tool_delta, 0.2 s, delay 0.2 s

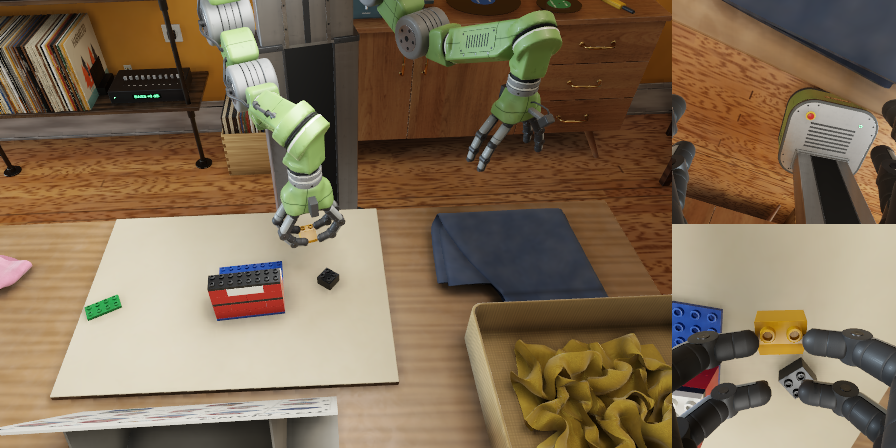R -68 740 708, 0 100 0, 95 0 31, 25, tips 19 -22 131, 18 19 131, -18 17 130, -18 -17 130. L 344 681 894, -1 100 0, -91 0 -43, 126, tips 18 74 147, 18 -74 147, -18 -74 147, -18 74 147. Base. Camera 824, -2 71 71, 100 2 0

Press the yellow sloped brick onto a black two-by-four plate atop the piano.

R474465470501500570497t500502499i500498499m500500500r500500500 L500500500 B500500500
